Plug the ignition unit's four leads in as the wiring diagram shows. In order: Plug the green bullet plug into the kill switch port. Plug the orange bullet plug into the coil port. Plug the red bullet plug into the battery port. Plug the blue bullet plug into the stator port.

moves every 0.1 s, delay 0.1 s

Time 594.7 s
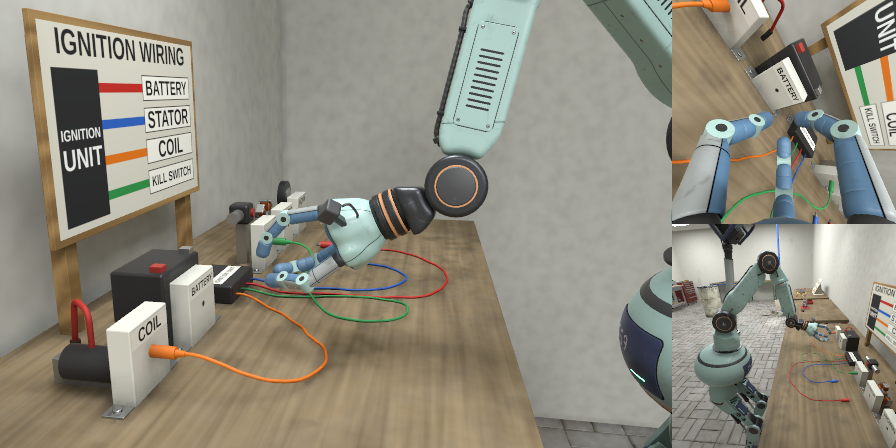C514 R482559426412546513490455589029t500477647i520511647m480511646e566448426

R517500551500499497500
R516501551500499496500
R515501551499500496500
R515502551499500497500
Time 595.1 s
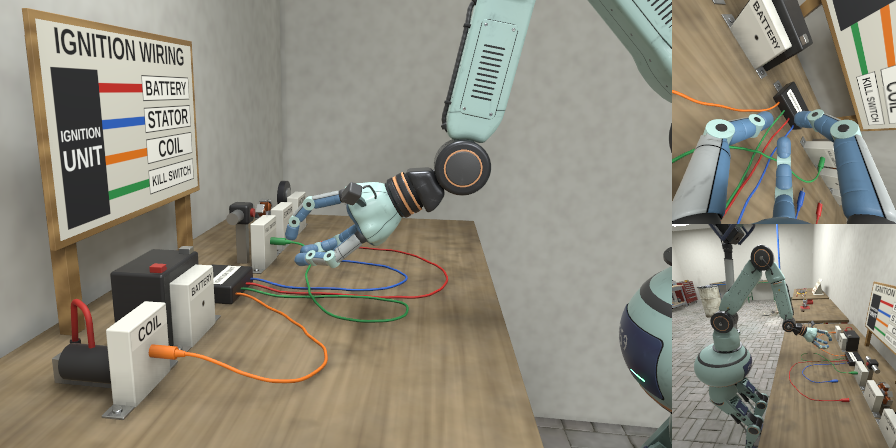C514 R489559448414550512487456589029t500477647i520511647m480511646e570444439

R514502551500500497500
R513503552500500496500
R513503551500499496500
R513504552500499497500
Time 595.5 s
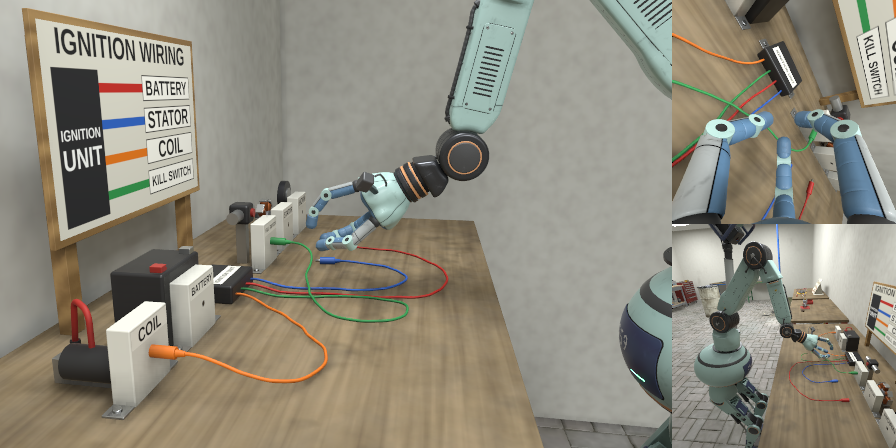C514 R496560471417554511484458589029t500477647i520511647m480511646e574443451

R513505551500500497500
R512506551500500496500
R511506551500500496500
R511508550500500497500
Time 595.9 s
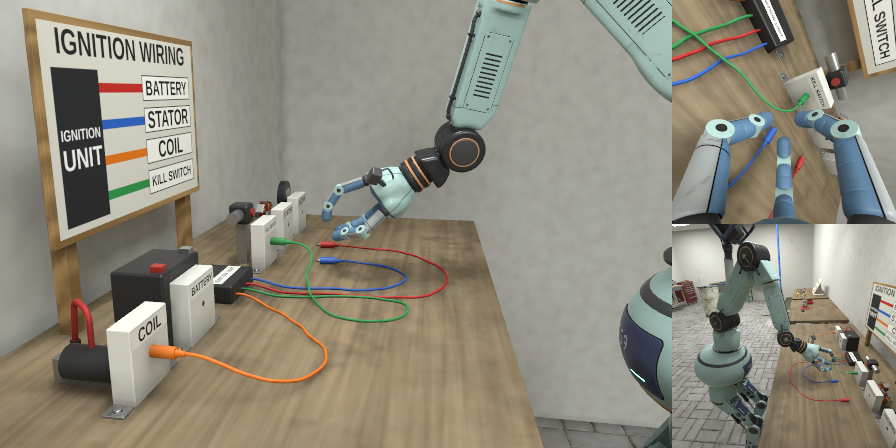C514 R502562493420559510481459589029t500477647i520511647m480511646e578445464

R511509551499500497500
R510510548499499497500
R510510543500499497500
R508509533500500497500
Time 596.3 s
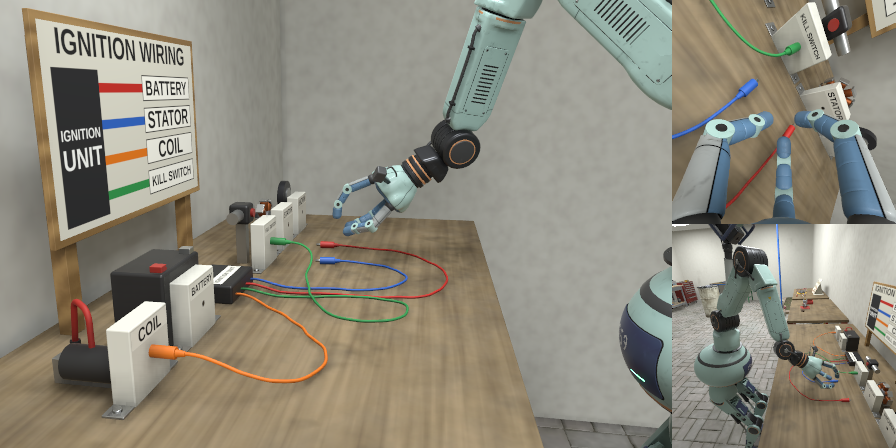C514 R507566515422562508478461590029t500477647i520511647m480511646e580450476

R505507523
R502505513
R500502505
R500500501
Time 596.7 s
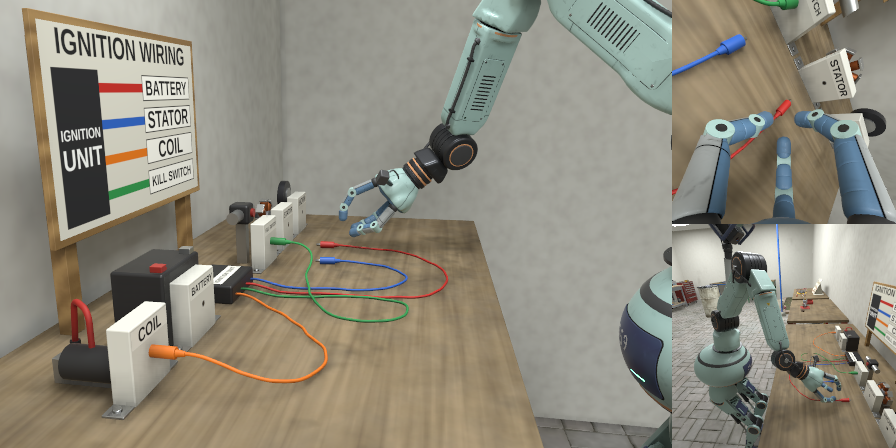C514 R509569526424564508477462590029t500477647i520511647m480511646e581454483

hold
hold
R497501500
R492502500
R486505501
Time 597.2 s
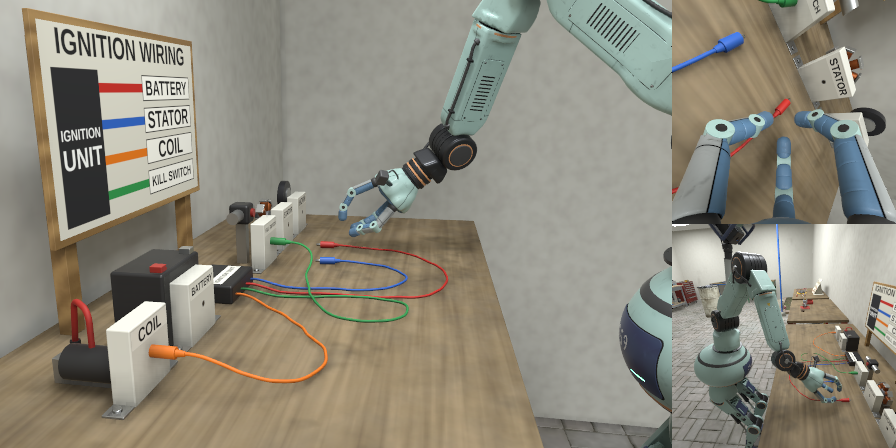C514 R509569527424564508477462590029t500477647i520511647m480511646e580455483

R481508502
R480512502501499500500
R483516502t500501500i499500500m501500500
R489514501t500504499i495497498m505497498
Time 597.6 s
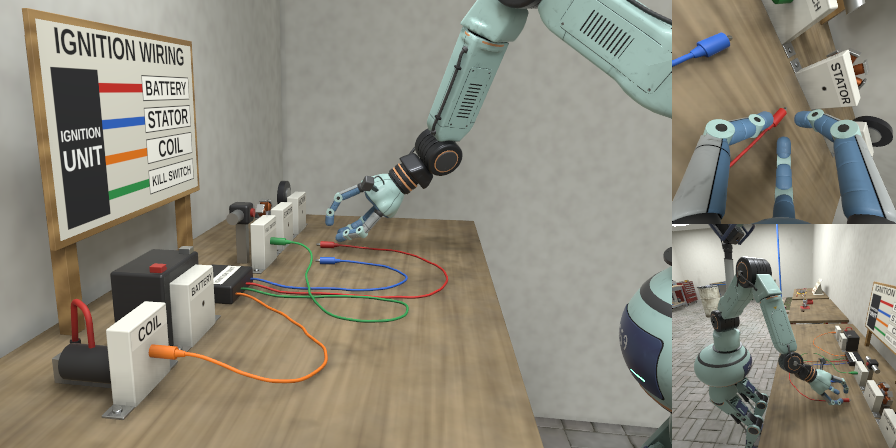C514 R502573527424565508476462589029t500477647i520511647m480511646e576459484

R494510500t500504500i496498500m504498500
R498506500t500503499i496498499m503498499
Rt500503501i498499501m502499501
R500502501t500501500i498499499m501499499
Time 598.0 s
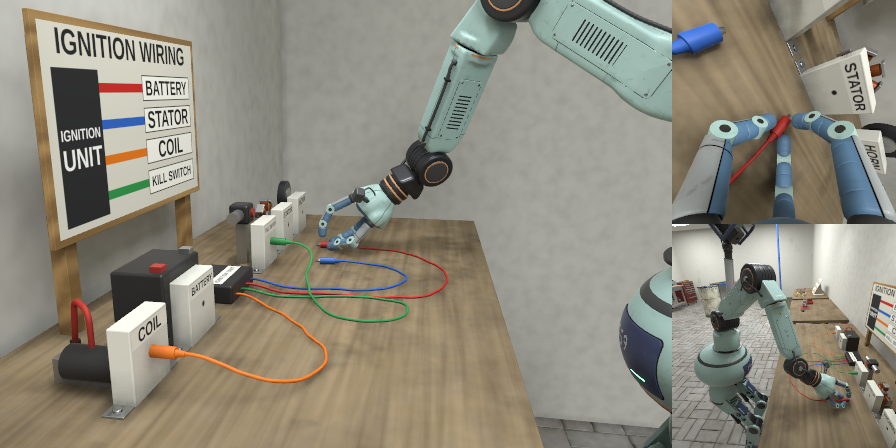C514 R498578527424564508476461589021t500482646i516509646m484509646e573463485

R500502501t500503499i496497498m504498498
Rt500504498i494496497m506497497
Ri494497498m506497498
R500499500t500502500i497499499m503497499
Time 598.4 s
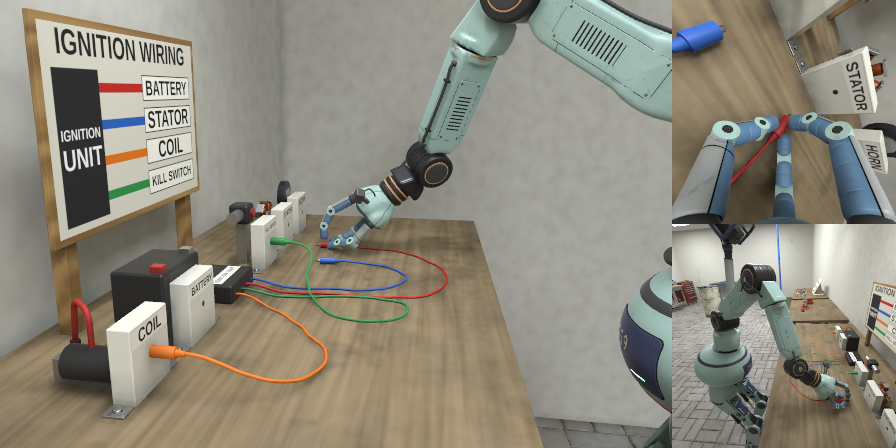C514 R498578528424564508476461589014t500485645i512507645m486508645e573464485

R500497500t500500501i501501501m500498500
R501494500
R501491500t500502499i501501501
R501488499m501498500
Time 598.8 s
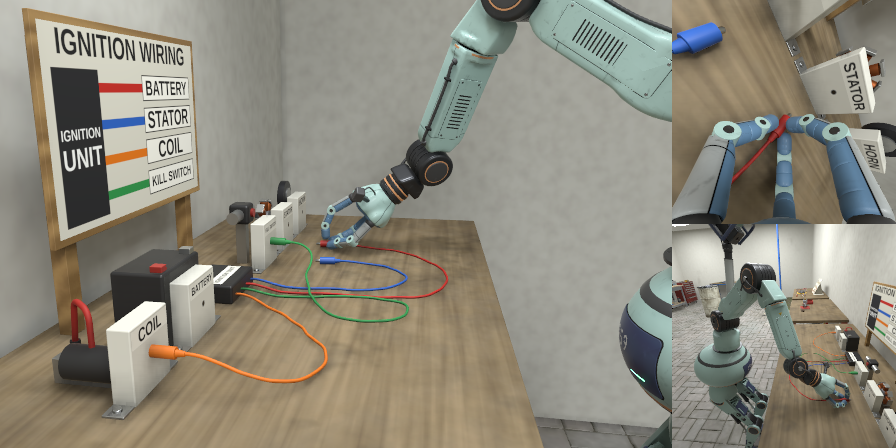C514 R499577528424564508476461589013t500484646i510506644m487508645e574463485

R502487499
R502488500
R501490500m503497499
R501495500t500501500
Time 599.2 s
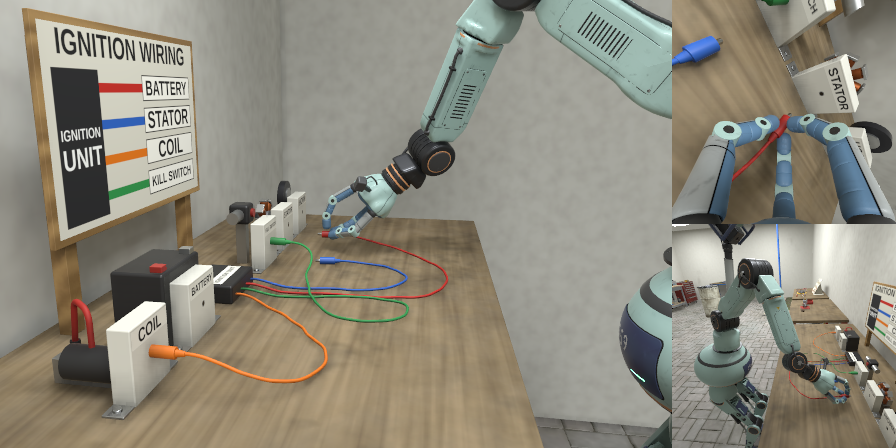C514 R499572527424564508477461589013t500485645i511506645m486508646e576459483

hold
R500500500t500502500i500499500
hold
R499499499
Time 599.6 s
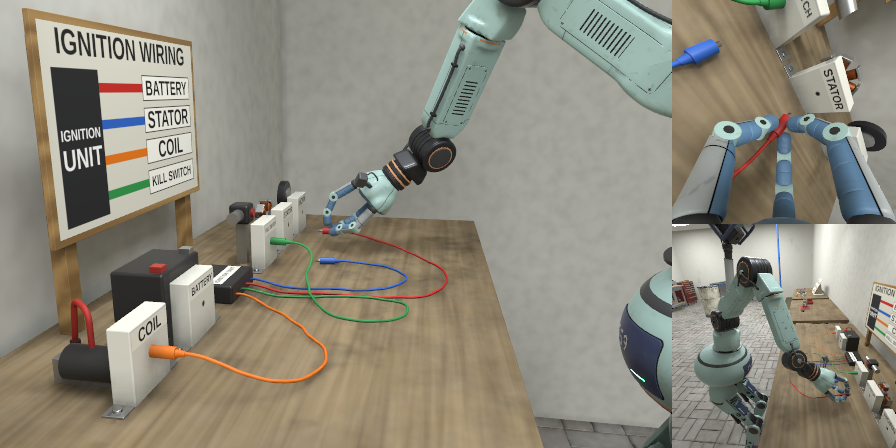C514 R499570527424564508476461589013t500484646i511506645m487508646e576458483

R499496496
R499493491
R499490482
R497487473500501500500
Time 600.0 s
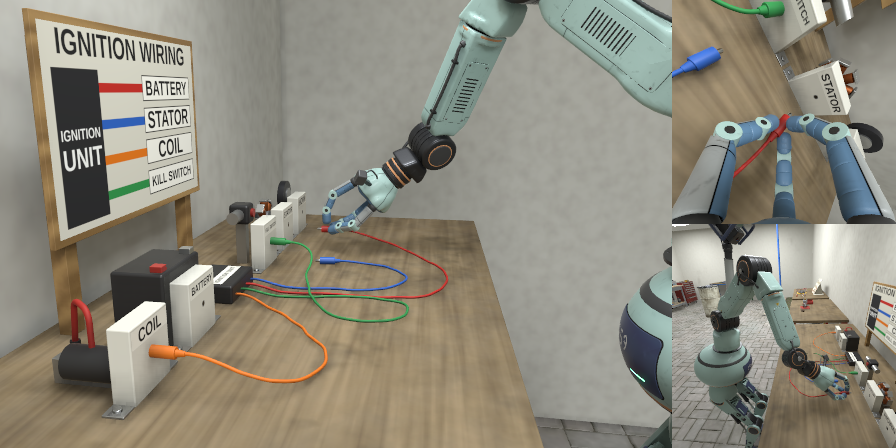C514 R499569525424564508476461589012t500485646i511506645m487508646e577456481

R497485464
R497484458
R496485454500501500500
R496487452
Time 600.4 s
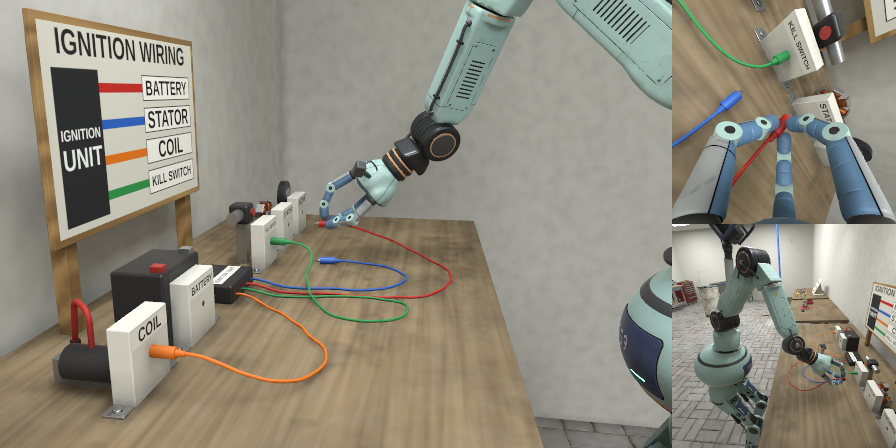C514 R498562511424564509478461589012t500485646i511506645m487508646e578449471

R496489451
R495490451499501500500
R494491451
R494493452
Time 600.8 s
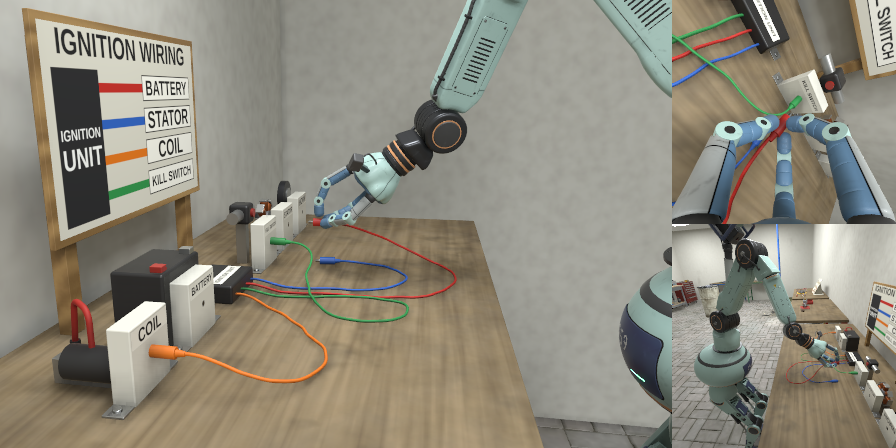C514 R496557490424564510479461590012t500485646i511506645m487508646e579441458

R493494451
R492494451500501500500
R492495451t500503499i499500500m502496499
R490495451
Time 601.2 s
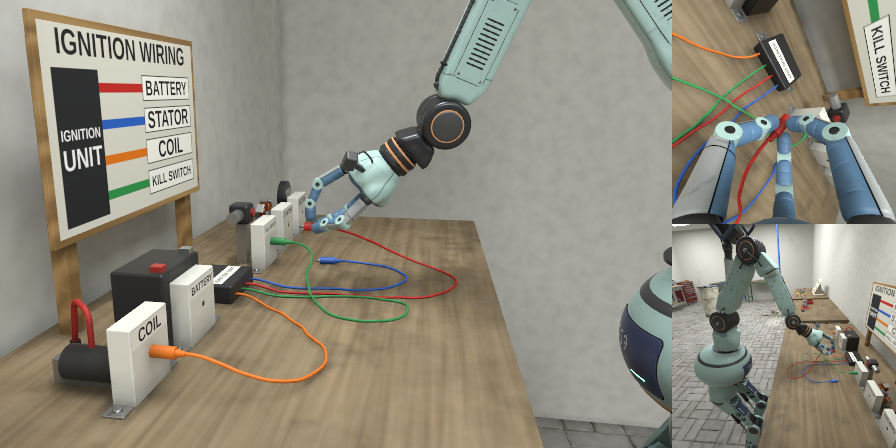C514 R493554469424565511480461590012t500485646i511506645m487508646e580438447

R489497452499500500500
R487497452499501500500
R485498453
R482499454
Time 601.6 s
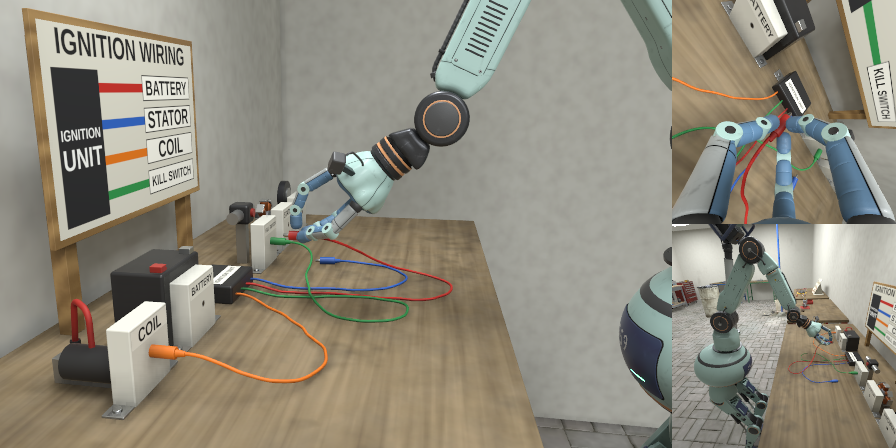C514 R488553447425565511481462590012t500485646i510506645m487507647e580437437

R479501456499501501500
R476501459
R475503467500501500500
R477503475
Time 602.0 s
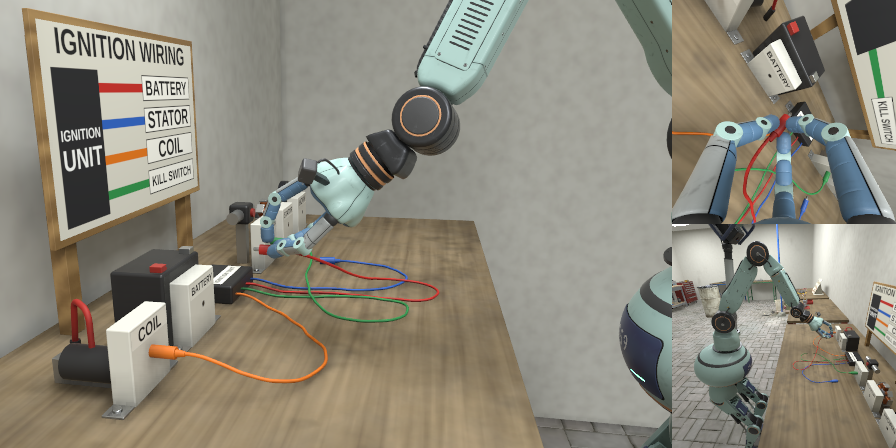C514 R479553428424564512482462591012t500485646i510506645m487507647e575440429

R482502485
R487501492
R494501497
R498500499
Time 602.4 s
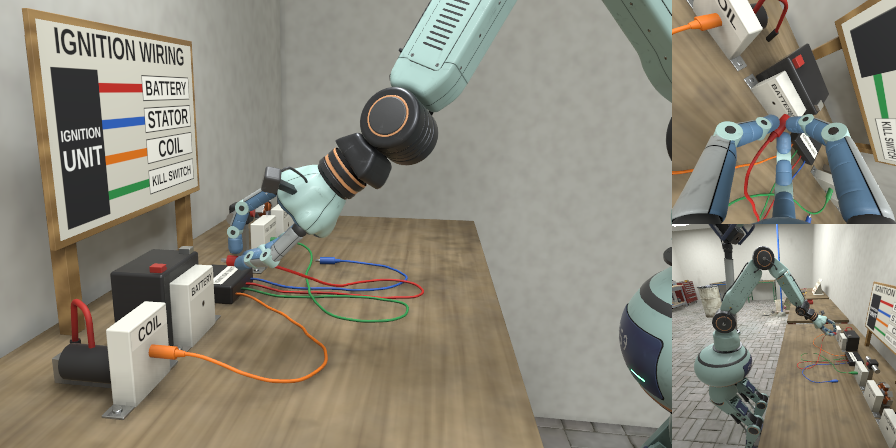C514 R471554421425564513483462591012t500485646i510506645m487507647e570444425

hold
hold
hold
R495500501
R490500501
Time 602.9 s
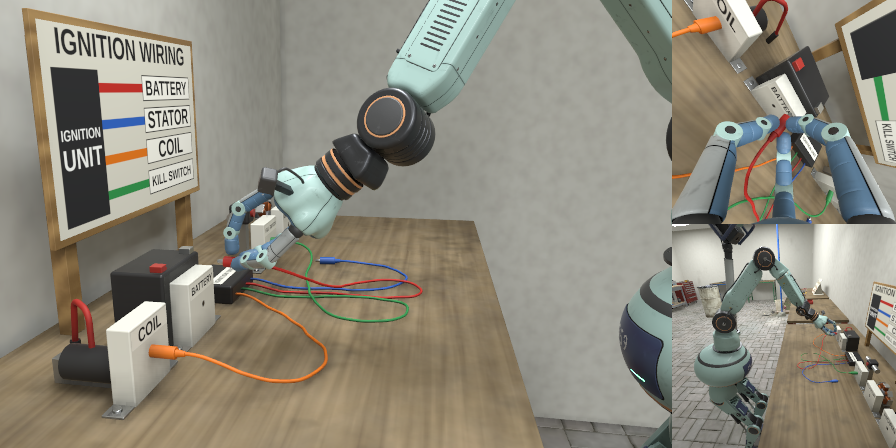C514 R470554420424564513483462591012t500485646i510506645m487507647e570445425

R483500501500501500500
R478501502
R480505502
R486509501
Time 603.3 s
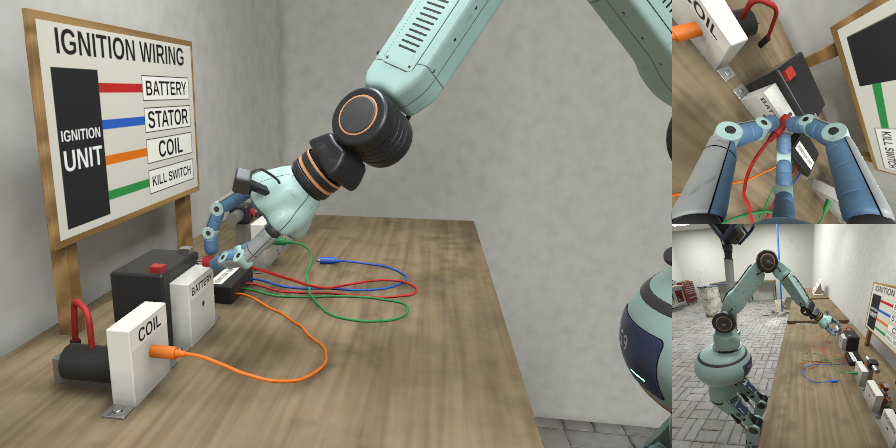C514 R462554421425564513484462591012t500485646i510506645m487507647e566448425

R493508501
R498507500
R500506500
R500507500t500502499m502497498
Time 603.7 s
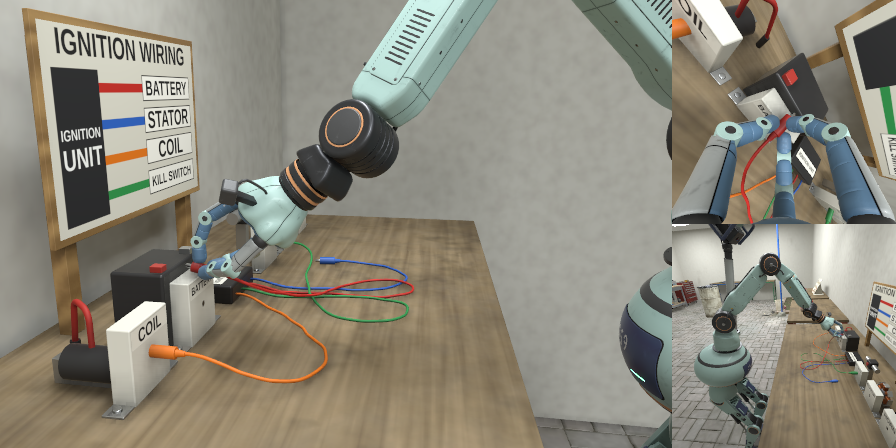C514 R460557421424564513484462591012t500486646i510506645m487508646e563451425

R500508500t500501500m500498500
Rt500498500i500500499m497500500
Rt500496500i501501499m495500501
R500505501t500496500i499500499m496501500
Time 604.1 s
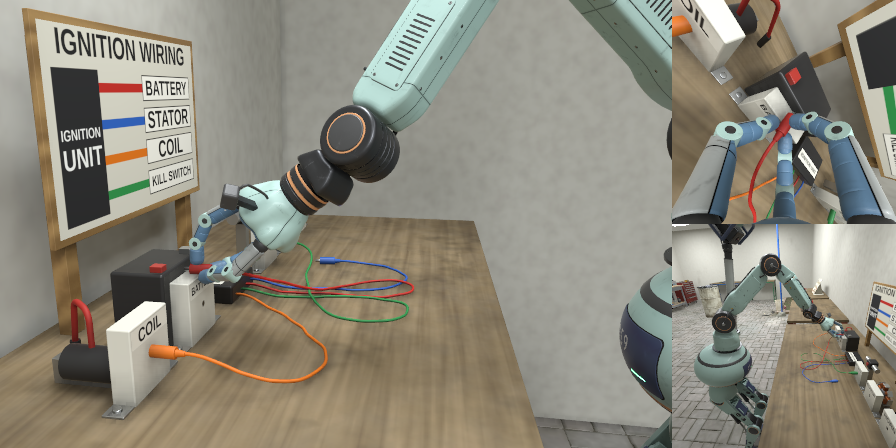C514 R460559421424564513484462591016t500485646i515508646m487508646e562452424

hold
hold
hold
R499502500i500501500
Rt500506498i494497498m507496497
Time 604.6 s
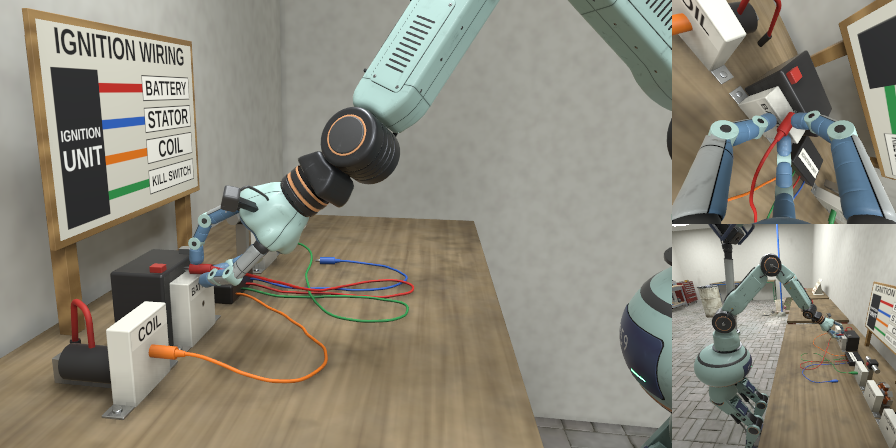C514 R460559421424564513484462591022t500481646i516509646m484510646e562452424

R500501500
R500500500
hold
R501500500t500502499i494497497m504497498
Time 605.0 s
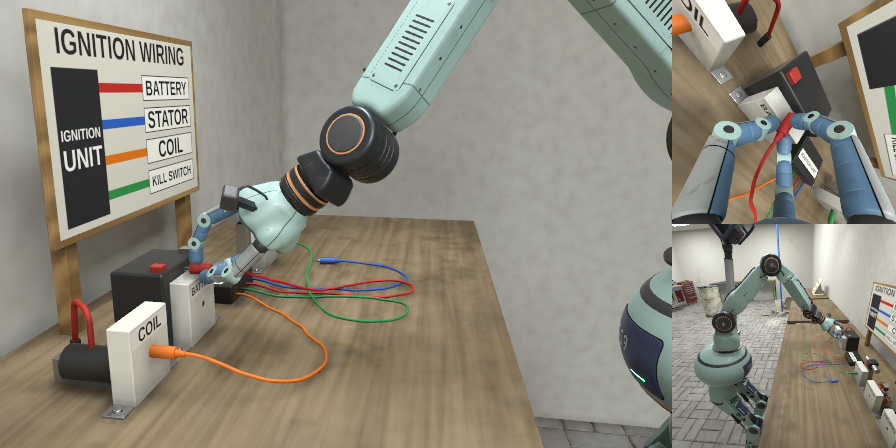C514 R459559421424564513484462591015t500486645i515508646m487507645e562452424

R501498500t500503498i493496496m505497497
R502495500t500505498i491495496m507496497
R507495500500500502500t500506497m508495496
R512497498501500505500t500506497i493496497m509495495
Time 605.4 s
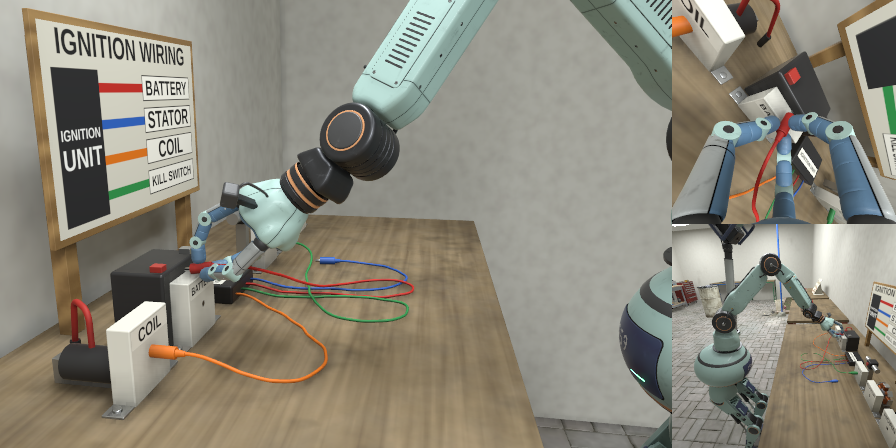C514 R460558421424564513483462591012t500486645i513507644m488507644e563451425

R517503497502500508500t500507497i492496497m510494495
R521509496502500510500t500508496i491496495m510493494
R518516496501500511500t500509496i490495495m511492494
R513521497501500511500i489494494m512492493
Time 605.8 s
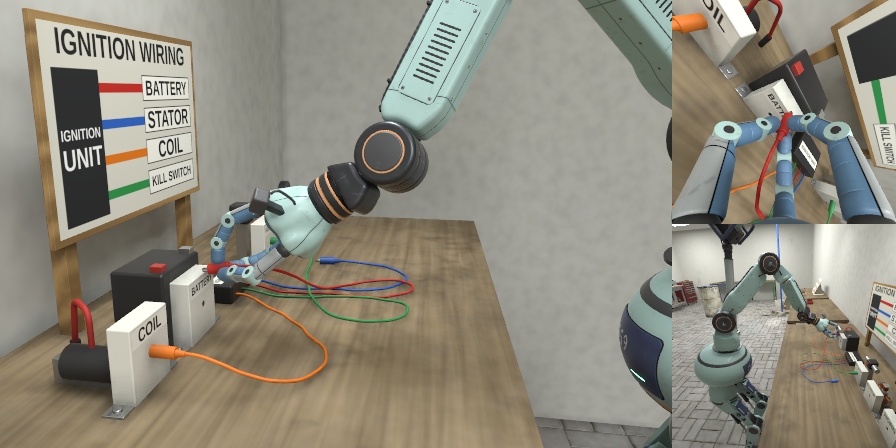C514 R467559420418555515488458590011t500487645i512506645m489507644e564450423

R507524498502500511500t500510495m513491492
R502523499502500510500t500511495i488493493m514490491
R498518499501500508500t500512494i487493492m514490490
R497511500501500506500t500513493i486492491m515489489
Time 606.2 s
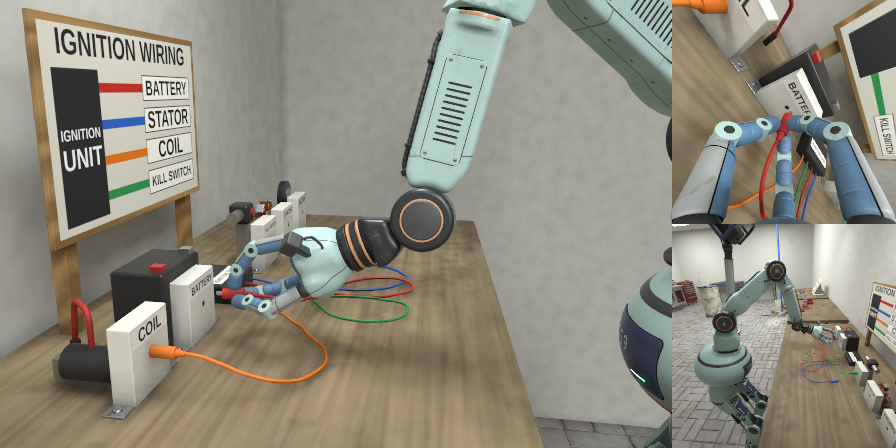C514 R470568420410541516495455589010t500487645i512506644m489506644e556460420

R498505501
Rt500514492i484491490m517488488
hold
Rt500515491i482490488m518487486
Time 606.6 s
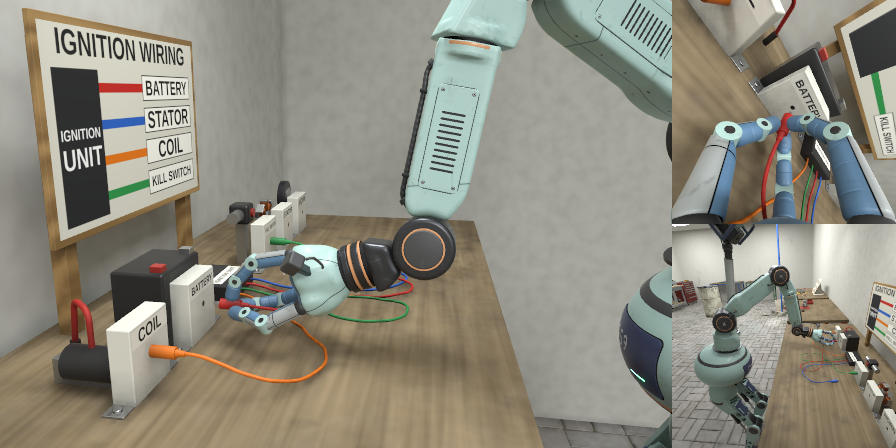C514 R469571420408536516497454589009t500487645i511506644m489506644e552465419

Rt500516491m519486486
R496500500500503498500t500517490i481490487m520485485
R492501501500505497500i480489486m520485484
R492500501500504498500
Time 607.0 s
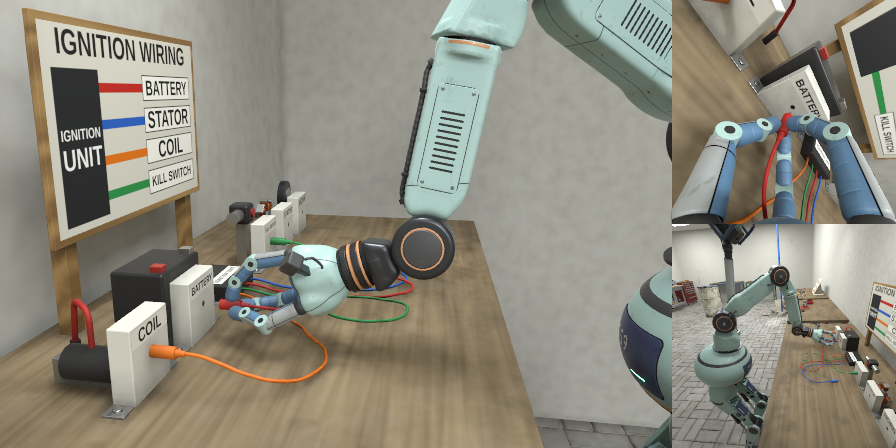C514 R469571420409537517498454589009t500487644i511506644m489506644e552465419

R494500501
R496500501
R497500501
R496501500
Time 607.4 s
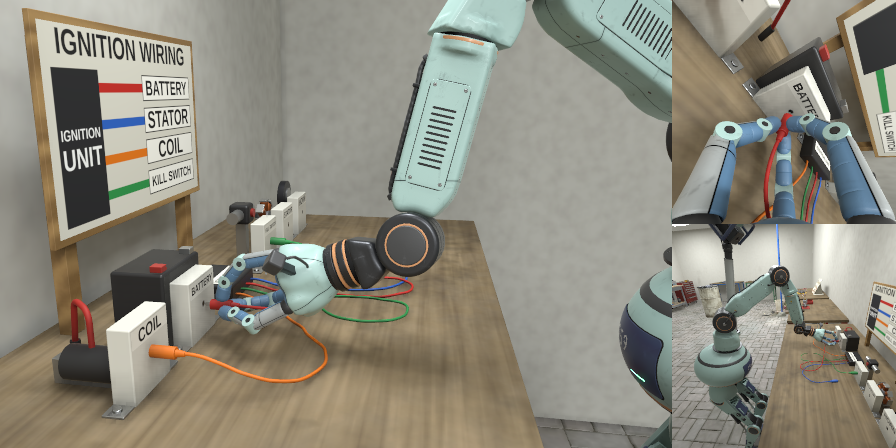C514 R466571420410539521500454589009t500487644i511506644m489506644e552465418

R494502501500500501500
R492502501500500502500
R490502502500500503500t499521487i478487484m524483481
R488502502t499523485i475485481m527482478
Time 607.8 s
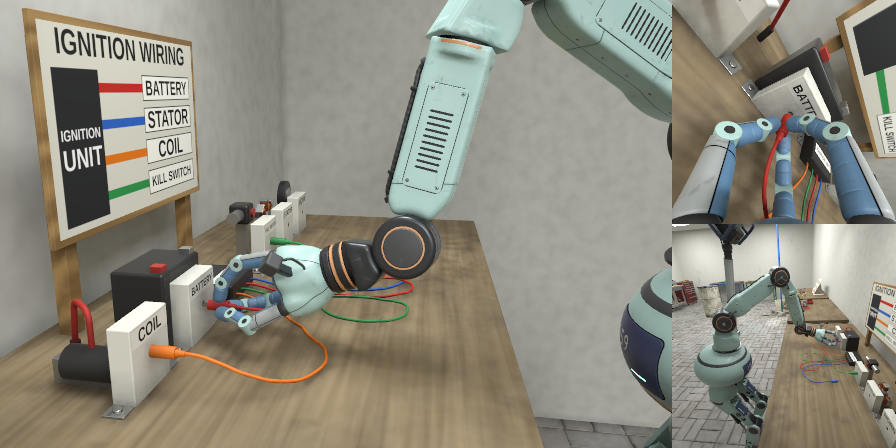C514 R465571420410538521501454589009t500487644i510506644m489505644e551467418

R487502503500500501500t500524484i471484475m530484475
R488503503t500525483i470483474
R490503502500500501500m531484474
Rt500524484
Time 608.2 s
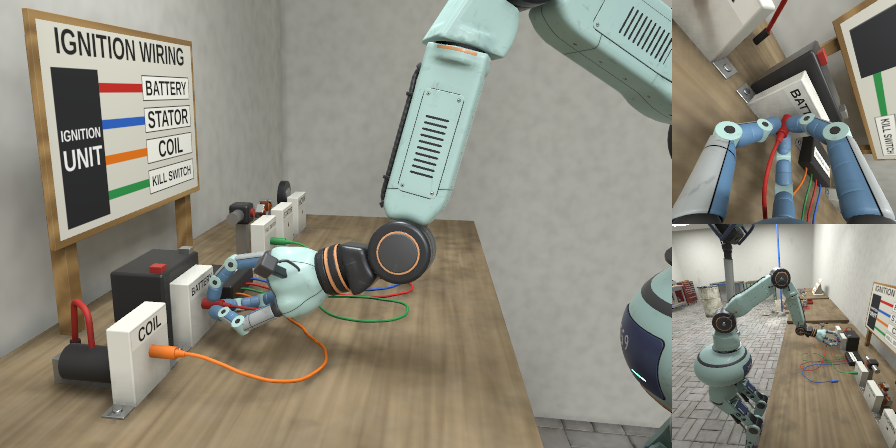C514 R463571421409535520502453588008t500488644i511506644m489506643e550468418

hold
hold
R495502501
R498502501
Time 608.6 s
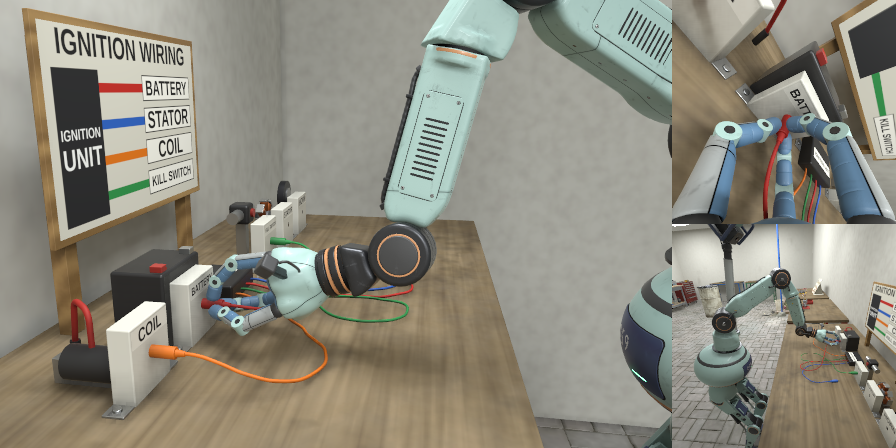C514 R463571421408534520502453588008t500488643i511506644m490506643e550468418

R500502500
R502502500
hold
hold
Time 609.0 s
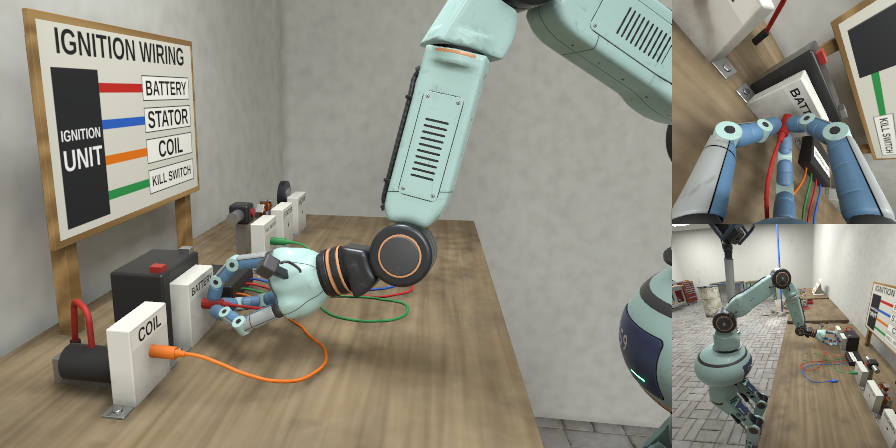C514 R463571421408534520502453588008t500488644i511506644m490507643e550468418

Rt500518489i476487481m523485482
Rt500507497i491495495m509494495
Rt500499500i501500500m499500500
Rt500497500i503502500m498502500
Rt500496500i503502500m497502500
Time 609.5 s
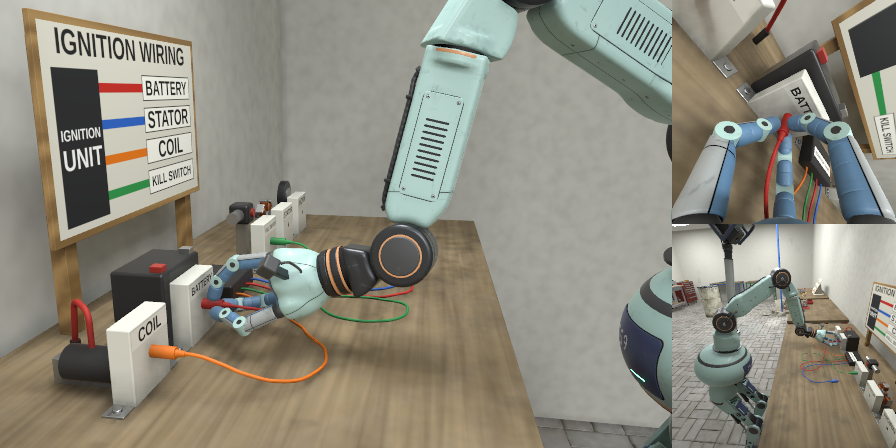C514 R463571421408534520502453588012t500486644i513507645m489508644e550468418

hold
Rt500499500
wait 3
R501499500
R502498499
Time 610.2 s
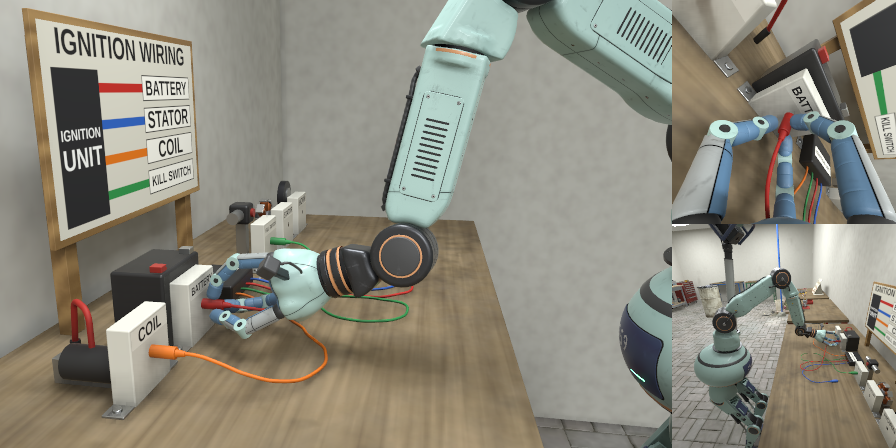C514 R463571421408535520502453588017t500484644i515508645m486509644e550468418

R503496499t500498501i502501501m497501501
R506490501500500499500t500496501i503502501m496501501
R511484504500499498500t500495502i504503502m495502502
R521480513499498496500t500496501
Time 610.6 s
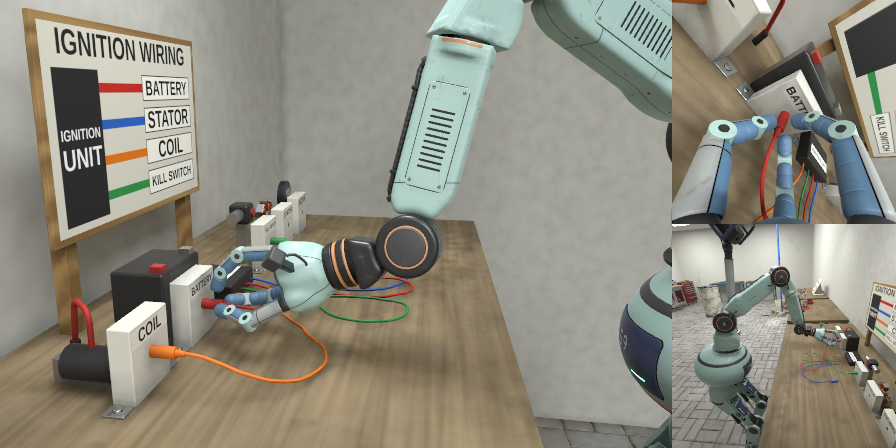C514 R466568421409536520501453588022t500481645i517509645m484510645e552466418

R530478522499498495500t500497501m497501501
R533483531500498495500
R533488538500498495500i501501500
R532492544499498494500
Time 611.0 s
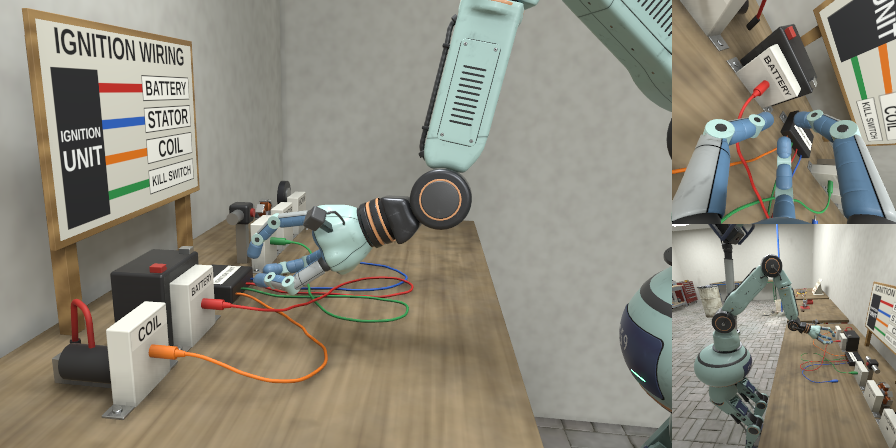C514 R479560431411542517495454589028t500478646i519511647m481511646e561453426

R529495546499497494500
R527498547500497495500
R525500548500498495500
R522502549499498494500
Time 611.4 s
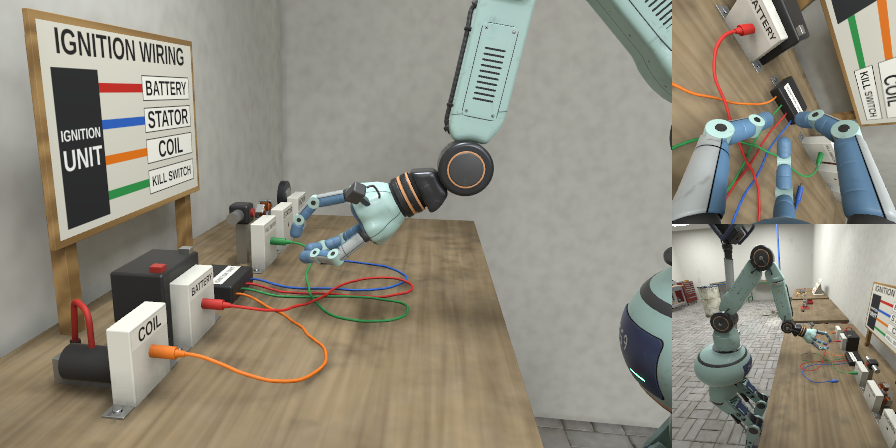C514 R491559451414549513488456589029t500478646i520512647m480511646e569445439

R521503549499497494500
R520505550500497494500
R519507550500498494500
R517510550500498494500
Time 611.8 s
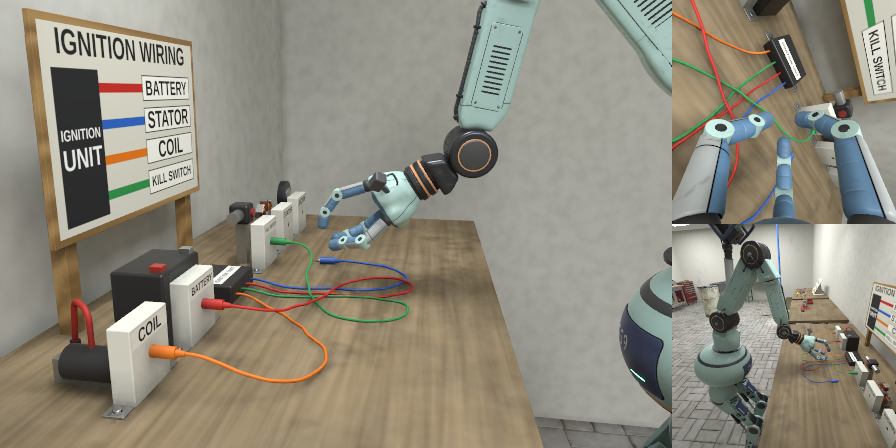C514 R501561473418557509480458589029t500478646i520512647m480511646e576442452

R516512550500498495500
R514513544499498495500
R512514538499498495500
R508512527500498497500
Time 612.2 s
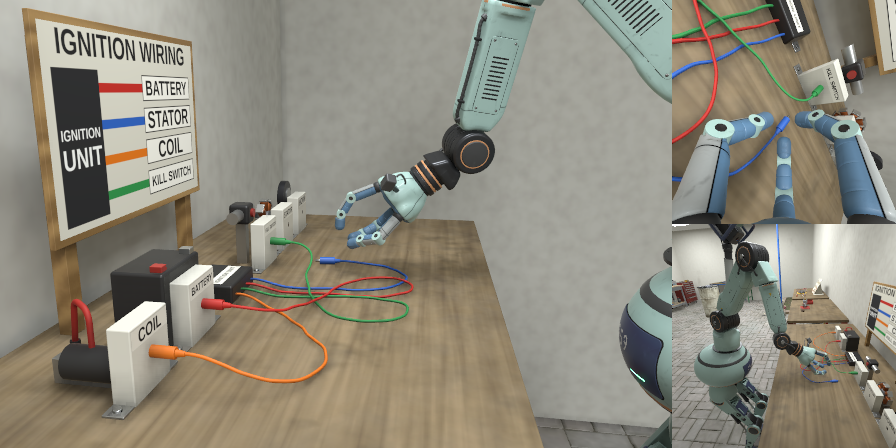C514 R508566493422563505474461589029t500478646i520512647m480511646e578445465

R505509517500499498500
R502505507
hold
R500500500
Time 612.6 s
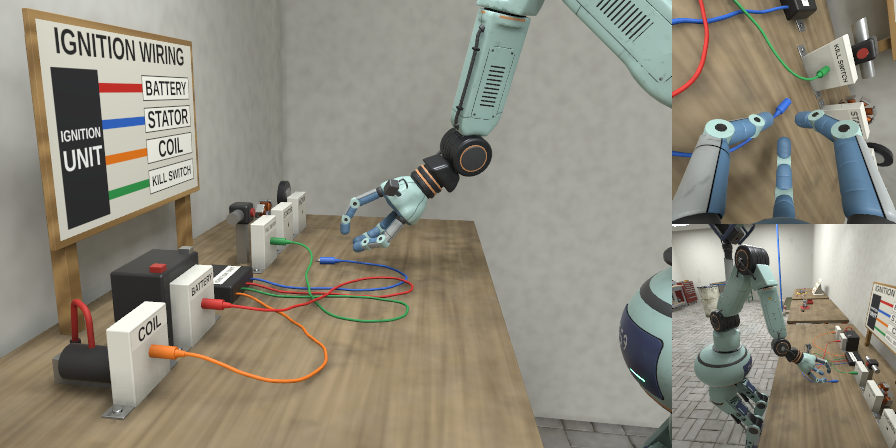C514 R510569499424565504472462588029t500478646i520512647m480511646e578448471

hold
hold
R497501500
R492502500
R486505500
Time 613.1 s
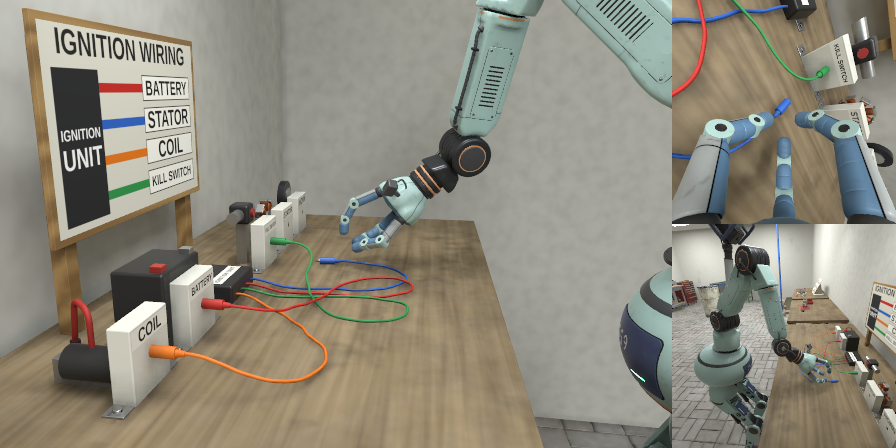C514 R509570500424565504472462588029t500478646i520512647m480511646e578448471

R481508501501499500500
R480512501
R482515501i499499500
R488514501500499501500t500503499i495497498m504497498
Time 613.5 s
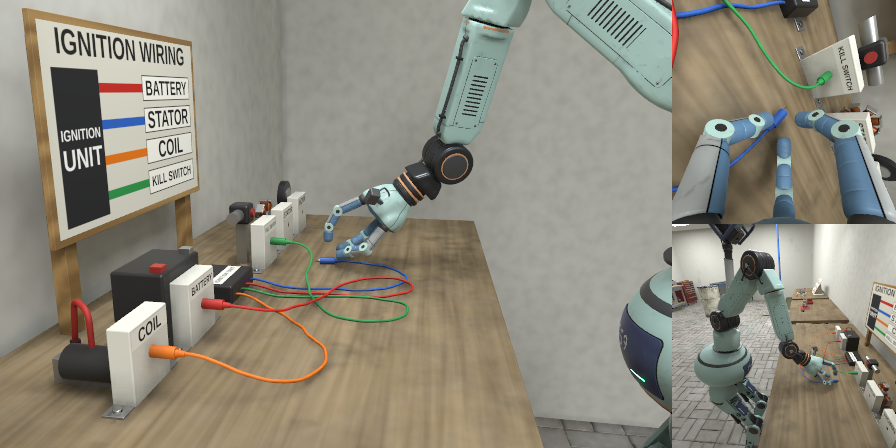C514 R501574500424565504471461588029t500478646i520512647m480511646e574452472

R495510500t500504500i496498500m503498500
R499506500t500501500i498498499m502499499
R500503500t500503499i496498498m504498499
Rt500503499i495497498m506497498
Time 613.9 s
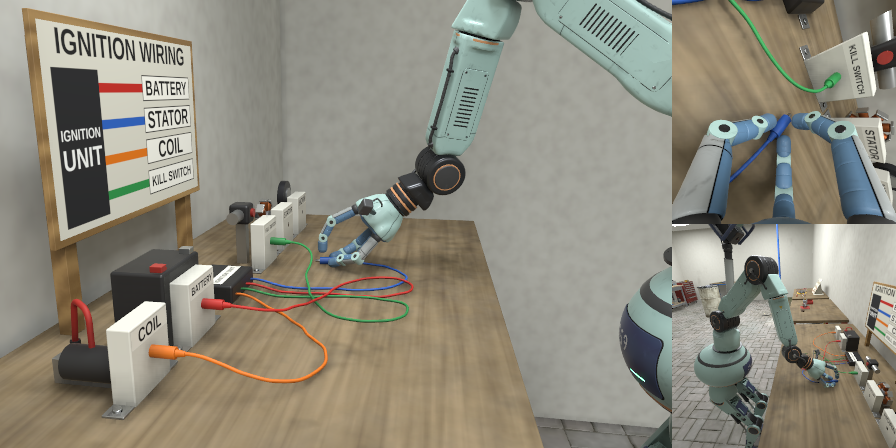C514 R499578500423564503471461587022t500482645i516509646m483510645e570457474

R500502501i495497498
Rt500500501i498499500m502499500
Rt500501501i498499500m502499500
Rt500502500m503498499
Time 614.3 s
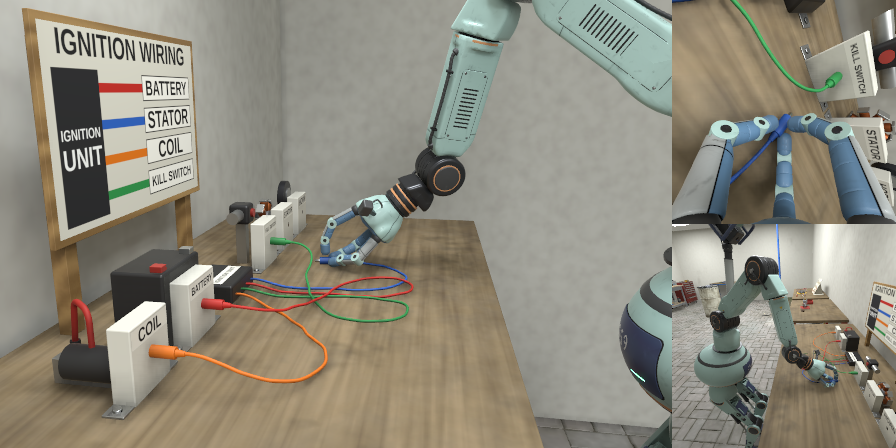C514 R499578500423564503471461587014t500484645i512507644m487508645e570457474

R500500500i498498499m504497498
R500498500t500502499i498498499m504496498
R500494500t500502500i499499500m502497499
R501491500t500501500i501501501m500498500
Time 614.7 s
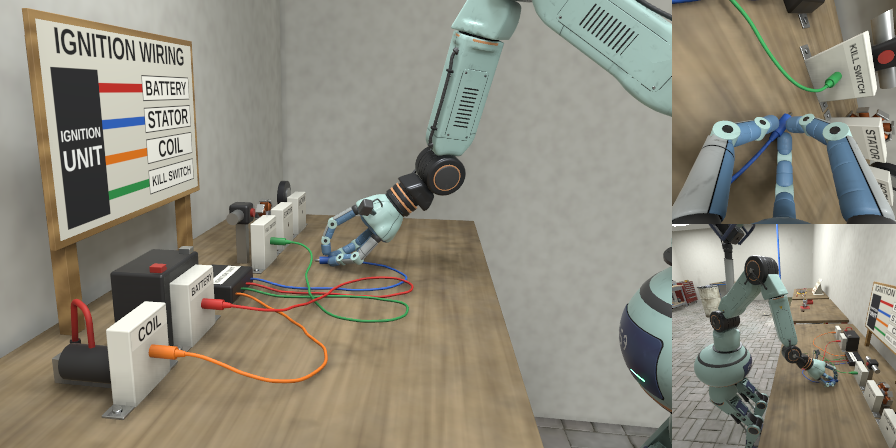C514 R499577500424564503471461587011t500485645i510505643m488508645e570457474

R502488500
R502487500
R501488500
R501491500
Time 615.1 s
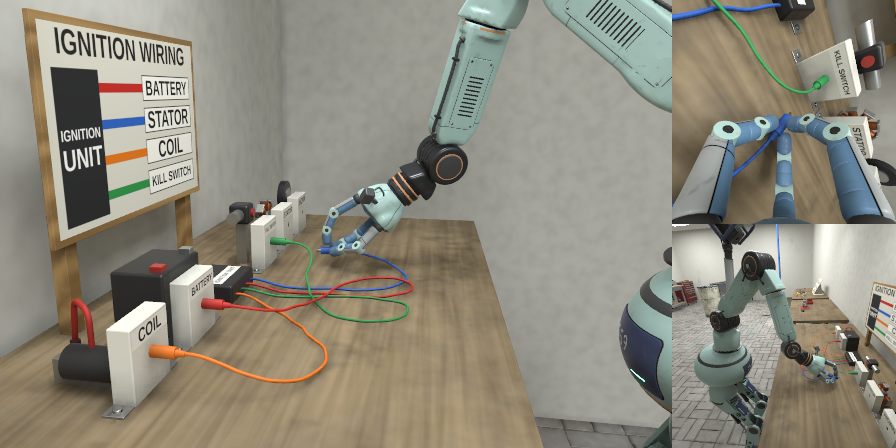C514 R500572500424564503471461588013t500484646i511506644m487508645e573453472

R501494500
hold
hold
hold
R500496502500501500500
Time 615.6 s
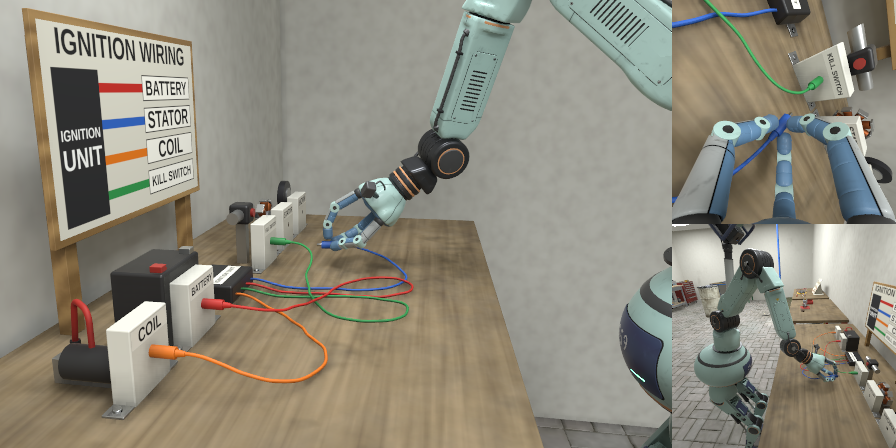C514 R500570500424564503471461587013t500484646i511506644m487508645e574451471

R500490505
R501483512500502500500
R501478519500503500500t500502499
R500475529500504500500
